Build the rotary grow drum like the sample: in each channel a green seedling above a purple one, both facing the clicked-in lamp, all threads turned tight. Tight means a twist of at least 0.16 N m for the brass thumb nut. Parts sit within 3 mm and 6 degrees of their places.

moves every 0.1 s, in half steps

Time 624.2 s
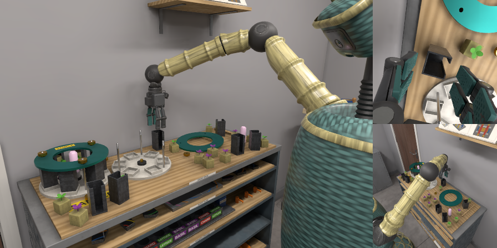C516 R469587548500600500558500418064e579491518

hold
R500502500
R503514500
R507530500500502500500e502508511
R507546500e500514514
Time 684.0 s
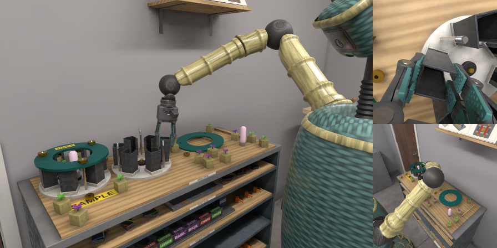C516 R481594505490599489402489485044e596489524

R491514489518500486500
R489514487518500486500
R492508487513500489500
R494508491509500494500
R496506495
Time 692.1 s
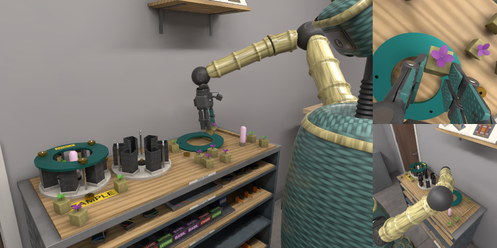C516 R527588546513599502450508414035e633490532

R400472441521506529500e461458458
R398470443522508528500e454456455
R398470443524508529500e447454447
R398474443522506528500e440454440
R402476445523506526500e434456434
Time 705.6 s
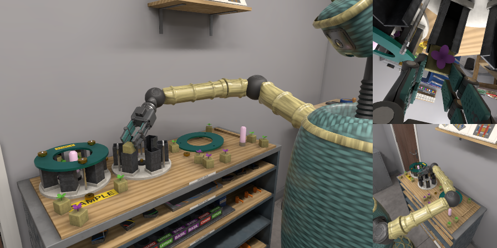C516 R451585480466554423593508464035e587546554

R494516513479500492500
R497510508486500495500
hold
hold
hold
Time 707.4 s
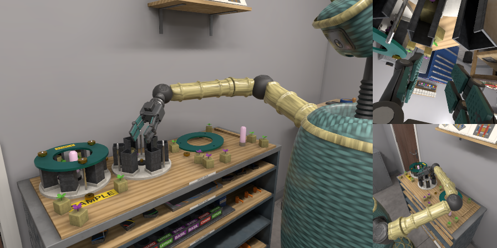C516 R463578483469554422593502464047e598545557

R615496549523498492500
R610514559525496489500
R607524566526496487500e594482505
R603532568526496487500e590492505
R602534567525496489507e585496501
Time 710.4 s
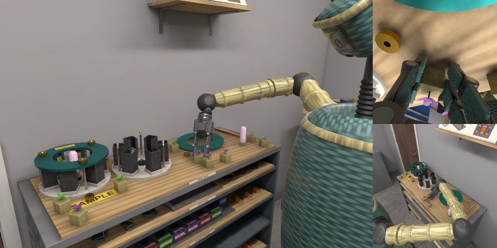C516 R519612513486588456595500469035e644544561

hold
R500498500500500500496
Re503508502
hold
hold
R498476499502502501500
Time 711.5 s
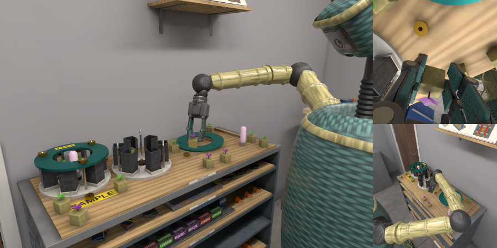C516 R511591514487596474594503465035e636529556

R421444505558512487500e382396448
R421460505559512486500e375408441
R424472507559510486500e370410427
R424478507558508484500e368414416
R423480504559508483500e364426408
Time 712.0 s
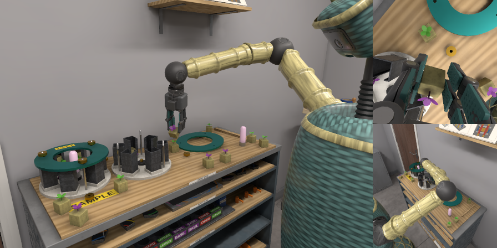C516 R491580516500596527591511460035e603503538

R423484504557506482500e364440401
R428488505554504482500e370456400
R432490506550504481500e376472402
R436494504547504482500e385488409
R443500504542502483500
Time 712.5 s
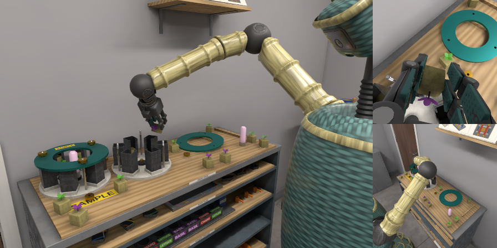C516 R472577517517572568591515461035e569493512

R454506502533502484500
R472516502521500491500e443500442
R486522502511500495500
R497512500504500498500
R499504502
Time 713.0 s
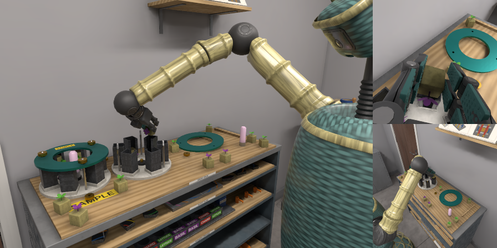C516 R465580517523557579592514463035e556494500

hold
hold
R501504498500498500500
R501508498
R501510498
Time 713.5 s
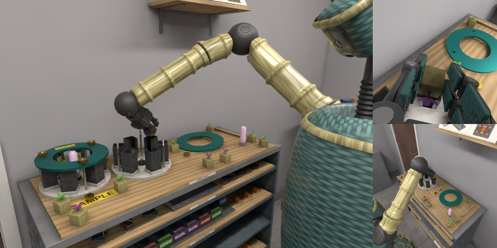C516 R465581517523557579592514464035e555494500

R501510498
R506508502
R511504505500500497500
R506506502504500491500
R495512497507500483500e467502464
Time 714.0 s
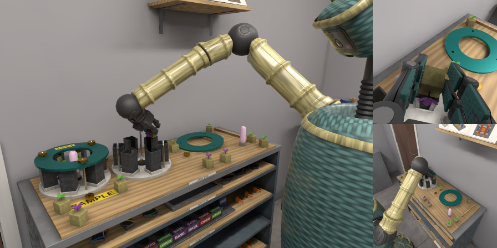C516 R466583518524555580593511464035e555494500

R487516494509500480500e454500440
R486512492509500480500e457506447
R493506495
R497502500502500497500
hold
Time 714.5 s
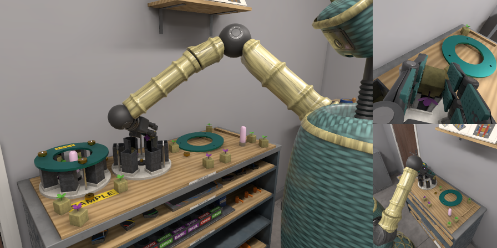C516 R464586517531547583593501464035e546495490

hold
R501500498500500500512
hold
hold
hold
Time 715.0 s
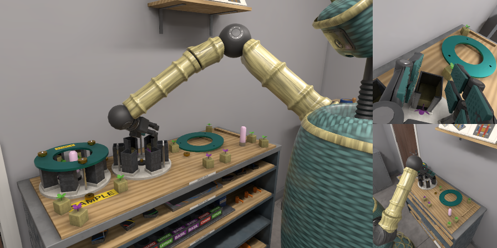C516 R464586517531547583593501464047e546495490

hold
hold
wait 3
R502500501
hold
hold
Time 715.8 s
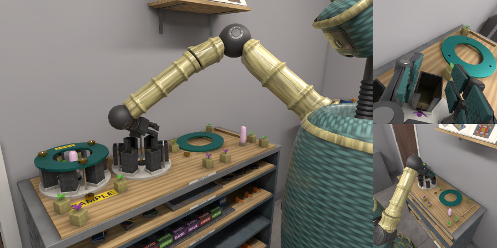C516 R464586517531547583593501464047e546495490

hold
R508486499496492502500
R520476499490482503500
R546478508482468504500
R564490516472454505500e633440565
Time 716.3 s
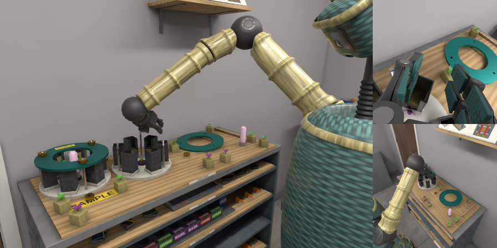C516 R470582518515555582598501482047e557489495

R575500522466444503500e653426547
R578506521466444500507e655430527
R573512518471448496500e645454534
R566518517472450495500e638490561
R557536523474456491500e617522580
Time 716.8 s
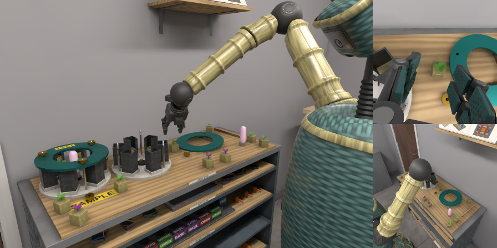C516 R490586524479576561595500532054e597475508

R548550526479464492500e588542584
R525552520486476495500
R506542512
R499526504500498497500
hold
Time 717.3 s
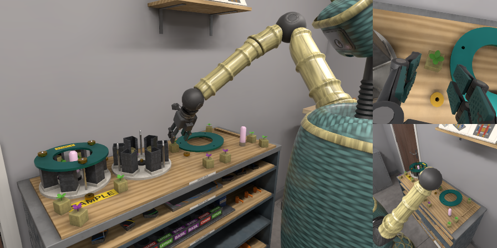C516 R494596528474582552589499546054e607482521

hold
hold
hold
R498500499
R498500499
hold
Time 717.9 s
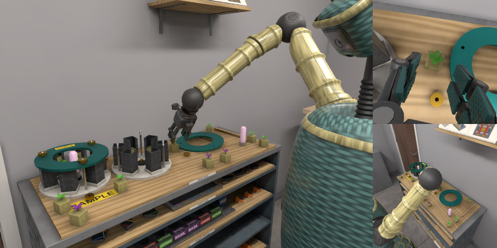C516 R494596528474582552589499545054e607482521

hold
R495518504
R493540510e477520515
R490556515e471528521
R490558517
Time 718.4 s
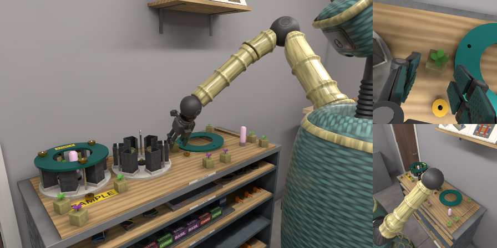C516 R493606530474582552589499545054e603486523

R494546513
R495530507
R499514502
hold
R500498500
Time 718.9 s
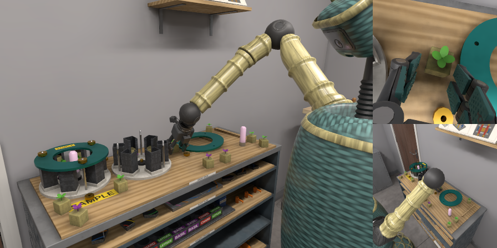C516 R492611532474582552589499545054e598489525

R500498500500500500478
hold
hold
hold
hold
R500500500500500500496
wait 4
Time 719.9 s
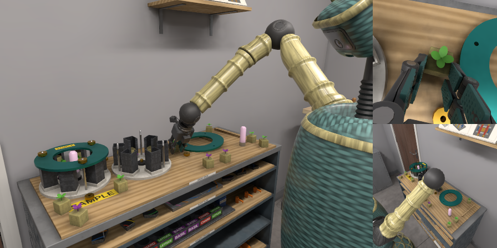C516 R492611532474582552589499545035e598489525

R498478499
R498454496497502500500e525486493
R495422489494504498500e537480492
R489402485488506496500e538478488
R477398474479508492500e526484491
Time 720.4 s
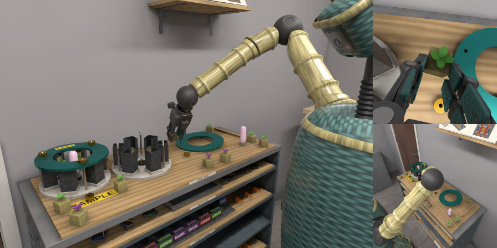C516 R491596530476584548590501543035e605485523

R467406460470512491500e507496497
R457424447458518490500e484512508
R450442440451520490500e466526517
R446460435447522492500e457536523
R444474431445524495500e453544528
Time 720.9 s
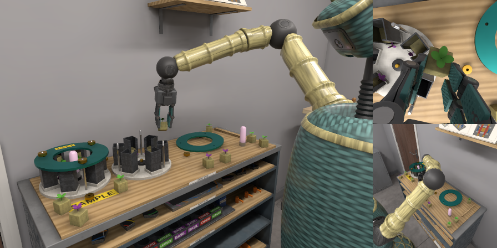C516 R478576514491599510597507524035e600488525

R444486431442526498500
R443494432443528501500
R444500433443528504500
R446502435447526506500
R448502441450526509500
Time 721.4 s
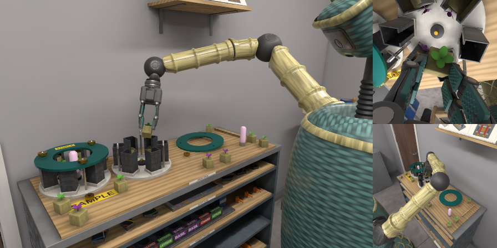C516 R463574496486592464599513494035e590501533

R452504446454524509500
R457506450457522509500
R460508452461522509500e495558535
R465512460466520510500
R470516466471518509500
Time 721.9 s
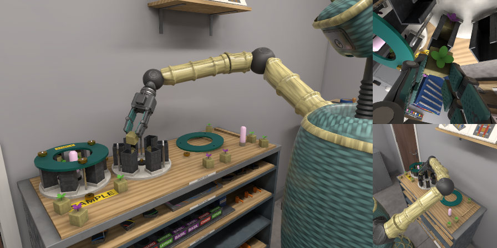C516 R453576484469573439594515470035e587515541

R482520477481512506500
R490524486490506503500
R495518494
hold
hold
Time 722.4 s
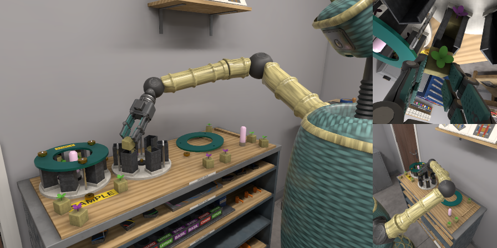C516 R451580482465568435593514466035e587521544

hold
R501500498
hold
R503500500
hold
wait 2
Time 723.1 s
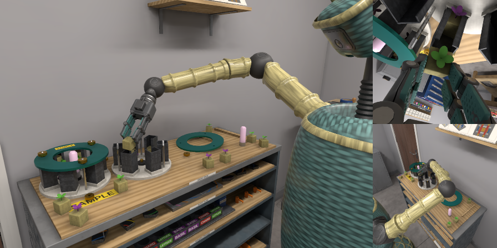C516 R451580481465568435593515466035e587520544

R498506499497500500500
R497510498
R498512499
R500512497
R504510491
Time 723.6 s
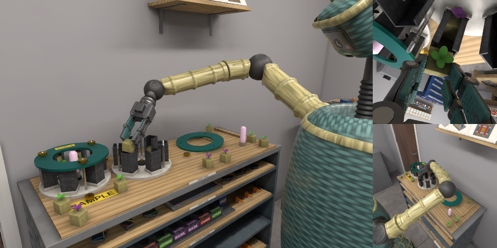C516 R451582481465567434593514465035e586522545

R505506489498500499500
R501506496491500496500
R498512503483500493500
R495516511480500491500
R495516514480500491500
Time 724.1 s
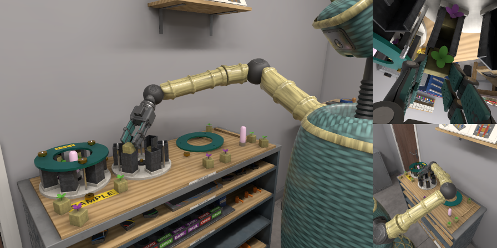C516 R451585481468562428593506464035e585528547

R497508508488500496500
R499502502496500499500
hold
hold
R498502499500500500512
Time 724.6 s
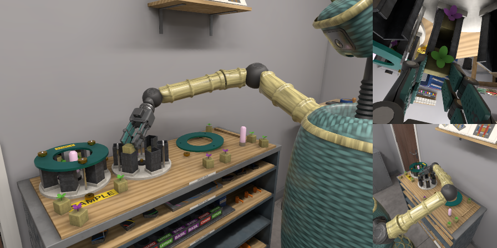C516 R450586482470558425593502464035e584532548

hold
hold
hold
hold
hold
R507480505
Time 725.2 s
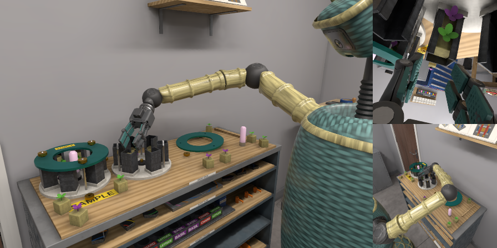C516 R450586482470558424593502464047e584532548

R518462513503496500500
R548452526507486497500
R575456536510476497500
R593474541512468496500
R604492544515464496500
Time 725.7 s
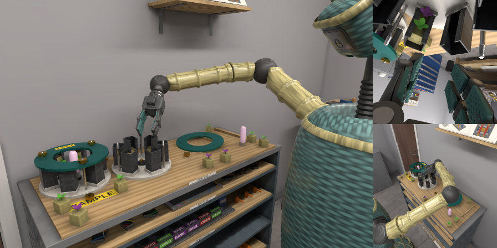C516 R468577491485565425598502482047e594527549

R606506541517462497500
R608514537517462497500
R608520537518462498500e550502513
R608522537518460498507e552506513
R607524536517460500500
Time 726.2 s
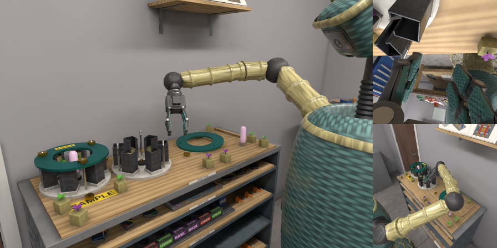C516 R497581502510576436598502517054e609526553

R604526537516462502500
R602528536516464502500
R599528533515464503500
R596528531515464503500
R593530531514466505500
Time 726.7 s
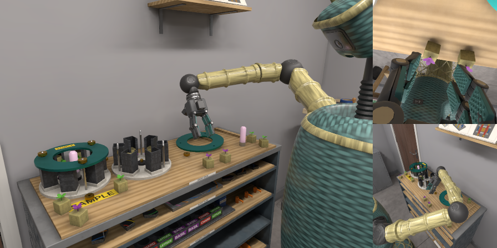C516 R524589512525584452588501548054e626529556

R586532527514470505500
R577534523512474504500e557526509
R552532513508480503500
R527530504
R508518499503496500500
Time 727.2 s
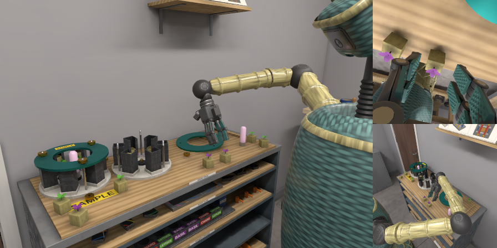C516 R538597516529588463579501562054e640534558

hold
hold
hold
R503520495
R507542490498500499500
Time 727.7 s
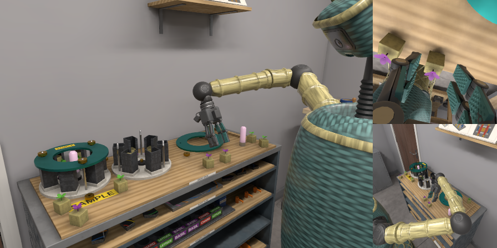C516 R539600515529588464578500563054e640535558

R508554489
R510556490
R507546490
R505530493
R501514496
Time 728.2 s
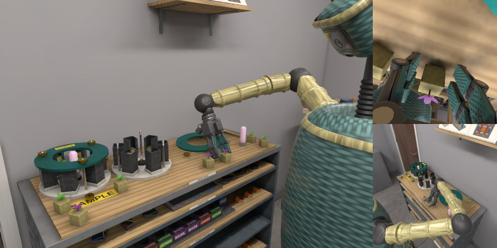C516 R541612513530588463578500563054e639539559

hold
hold
R501498498500500500478
hold
R500500500
hold
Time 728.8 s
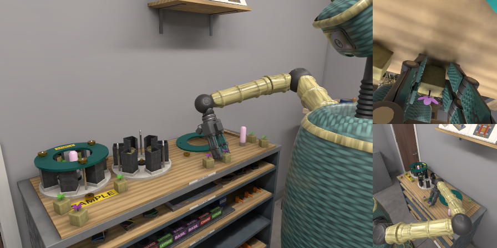C516 R541612513530588463578500562035e639539560

hold
hold
R498478499502500501496e506498499
R491452499503498502500e503486495
R472424495509494509500e488466489
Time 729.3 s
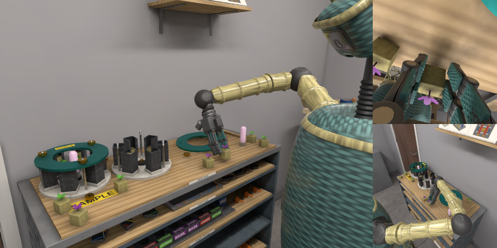C516 R540605513528589465577501563035e640538559

R450408491514490515500
R425412488518484523500
R409428487522480528500
R400442486523478533500
R396452485522476535500e447466485
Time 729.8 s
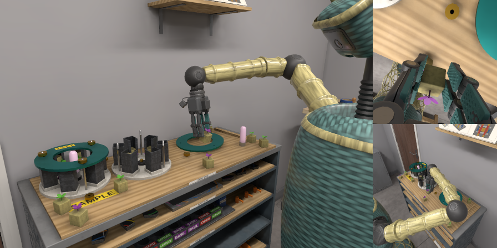C516 R517585510509598485565505576035e628523554

R393460485521474539500
R388470485520474541500
R387474483519474543500
R388476482516472543500e462500495
R391480484513472544500e466510500
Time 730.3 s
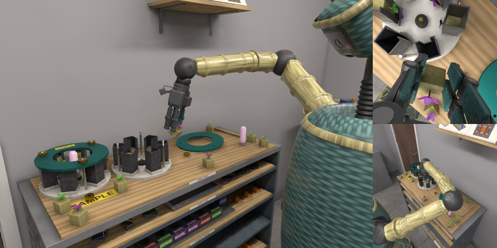C516 R487577505474597500540511591035e614518550

R393484485510474544500e468516504
R396486485509474543500e471522506
R401488484507474542500e470528508
R407490486506474541500
R413492488503476537500
